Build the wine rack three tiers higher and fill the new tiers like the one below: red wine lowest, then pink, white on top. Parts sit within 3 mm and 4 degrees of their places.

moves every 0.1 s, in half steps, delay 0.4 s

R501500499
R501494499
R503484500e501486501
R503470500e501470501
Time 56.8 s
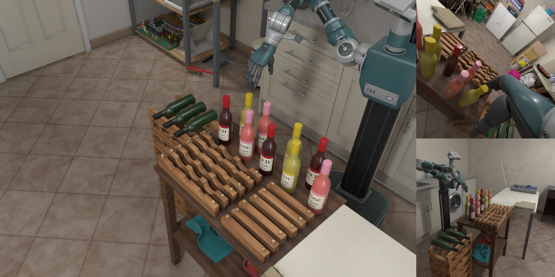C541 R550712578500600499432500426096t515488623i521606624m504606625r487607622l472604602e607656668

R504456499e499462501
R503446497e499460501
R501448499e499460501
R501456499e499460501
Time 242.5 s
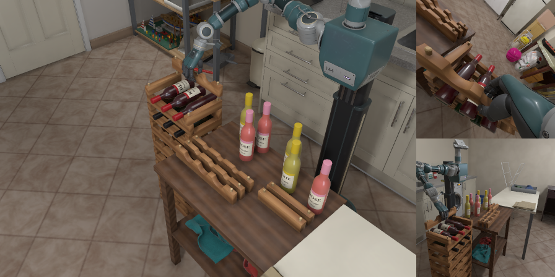C541 R481750639511599510427515433017t517533625i523566625m504565625r487569621l472571609e561658673

hold
hold
R501498496
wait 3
R503500497
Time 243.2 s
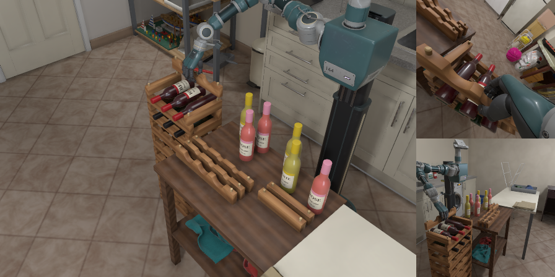C541 R481750639511599510427515433017t517533625i523566625m504565625r487569621l472571609e560658673

R503504497499500501500
R501508499
R501508499500502503500
R503510497
R503510497
R501508499
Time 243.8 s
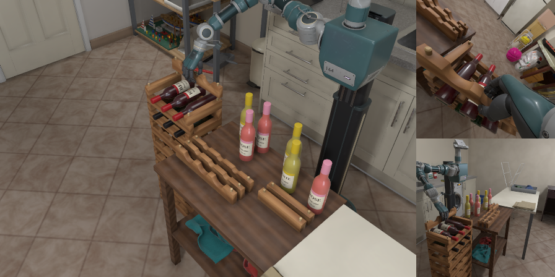C541 R481751638511599510427515433017t517533625i523566625m504565625r487569621l472571609e560658673

R503508500
R503508500
R504508499
R503508497
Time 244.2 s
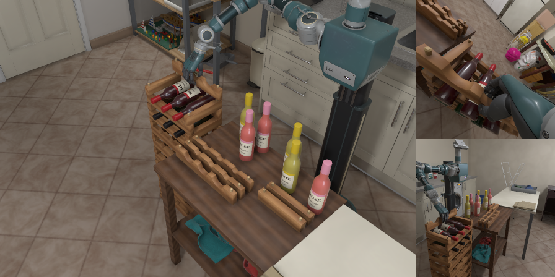C541 R481753638510599510427514433017t517533625i523566625m504565625r487569621l472571609e559659672

R501506499
R501502499
hold
hold
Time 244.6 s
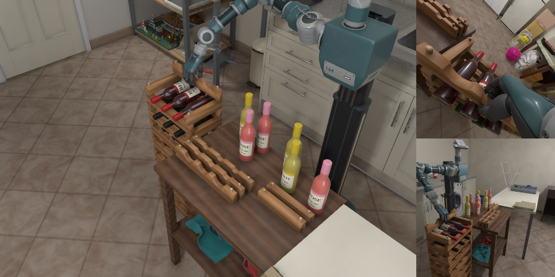C541 R481756638510599510427514433017t517533625i523566625m504565625r487569621l472571609e559660672

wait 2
Rt500512496i499494498m500495498
Rt500501500i500499500m500499500
Rt500499500i500501500m500501500r500501500l500501500
Rt500499500i500502500m500501500r500502500l500502500
Rt500499500i500502500m500502500r500503500l500503500
R503500497t500498500i500503500m500503500r500503500l500504500
Rt499491499i500505500m500506500r500505500l500505500
Rt499492499i499503500m500504500r500502500l500502500
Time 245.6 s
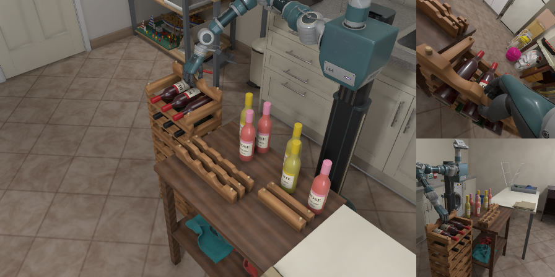C541 R481757638510599510427514433020t517531625i523567625m504566625r487570621l472572609e558660672

Ri498500500m500501500r500499500l500499500
Rt499498500i498499500r500497500l500496500
Rr500497500
hold
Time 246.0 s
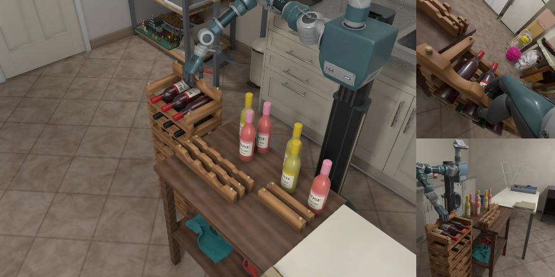C541 R481757638510599510427514433030t516526624i523571625m504571625r487575622l472577609e558660672

hold
R501476499m500501500r500498500l501499500
R501454499t500506499i500497500m500499500
R503442494500494500500t500502500i500499500r500499500
R503440492500484500500t500505499i500498499l500499500
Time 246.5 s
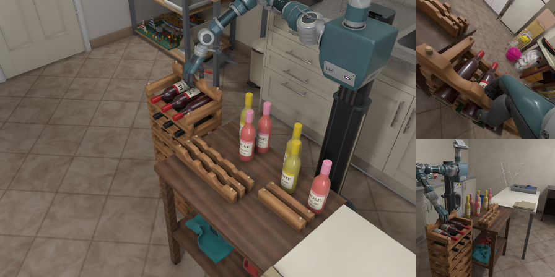C541 R481757638510599510427514433033t515522624i521571625m504571625r487572622l472573609e558660672

R503442486500476500500t501512498i500494499m500497500
R506448477501470499500t500499501i500500501m500500501
R507456467501464499500t500495501i500502501
R507464462500462500500
